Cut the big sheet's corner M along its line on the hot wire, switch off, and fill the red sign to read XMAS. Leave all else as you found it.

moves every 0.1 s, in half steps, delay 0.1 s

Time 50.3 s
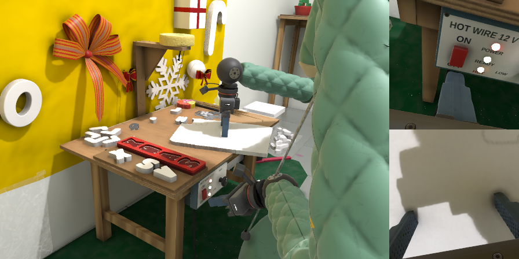C521 R535605516500600500506500600099e654571551 L520630441429550549556500583000e543563296

hold
R507508498
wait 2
R504486501500498500500 L494498503
R500466506499494501494 L488498508
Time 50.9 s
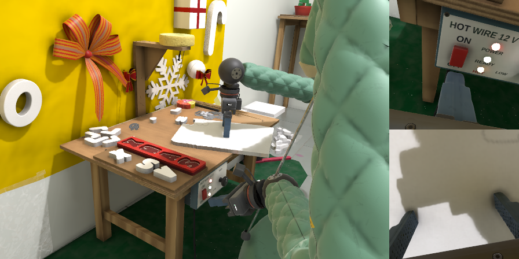C521 R537605516500600500506500600099e655571551 L520630440429550549556500583000e543563296

R481460526496478510500 L488498508
R464468545492462517494 L492498506
R454480558489452520500 L496498504
R450482563487446523493 L496498504
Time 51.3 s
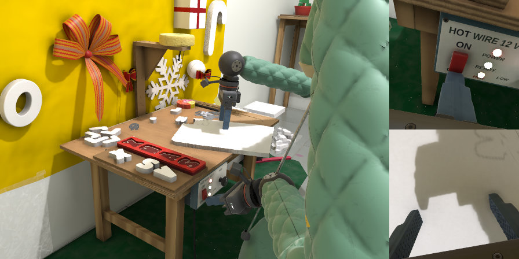C521 R533599520494600497492503600087e655567557 L518630442429550549556500583000e542564297

R450484563488446525500 L494498503
R451484561488446525493 L493498505
R453484560488446525500 L492498506
R451484561488444525493 L489498506
